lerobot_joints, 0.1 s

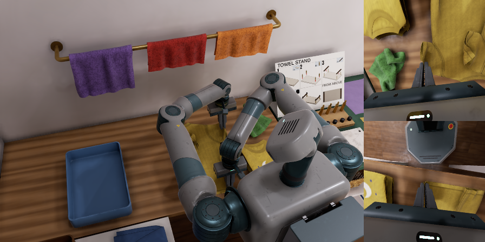R joints 89 10 -111 132 -102 79 -48, 344 -22 827, -2 -9 -100, 17 98 -9, 4. L joints 88 -4 -101 67 96 -73 60, 638 -150 861, -2 -12 -99, 17 98 -12, 4. Torso joints 687. Base. Camera -296 503 2099, 62 -29 -73, -42 -91 0
{"right_j1.pos": 88.6, "right_j2.pos": 10.3, "right_j3.pos": -110.8, "right_j4.pos": 131.6, "right_j5.pos": -101.8, "right_j6.pos": 79.1, "right_j7.pos": -47.5, "right_grip.pos": 3, "left_j1.pos": 88.3, "left_j2.pos": -3.6, "left_j3.pos": -101.3, "left_j4.pos": 66.9, "left_j5.pos": 95.8, "left_j6.pos": -73.1, "left_j7.pos": 59.6, "left_grip.pos": 3, "t1.pos": 687.0, "forward.pos": 0.0, "left.pos": 0.0, "turn_left.pos": 0.0}

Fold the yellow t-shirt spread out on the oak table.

{"right_j1.pos": 89.5, "right_j2.pos": 7.7, "right_j3.pos": -110.3, "right_j4.pos": 129.4, "right_j5.pos": -98.0, "right_j6.pos": 80.9, "right_j7.pos": -47.8, "right_grip.pos": 3, "left_j1.pos": 89.7, "left_j2.pos": 1.7, "left_j3.pos": -99.4, "left_j4.pos": 71.7, "left_j5.pos": 98.1, "left_j6.pos": -71.5, "left_j7.pos": 58.5, "left_grip.pos": 3, "t1.pos": 688.3, "forward.pos": 0.1, "left.pos": 0.1, "turn_left.pos": 0.0}
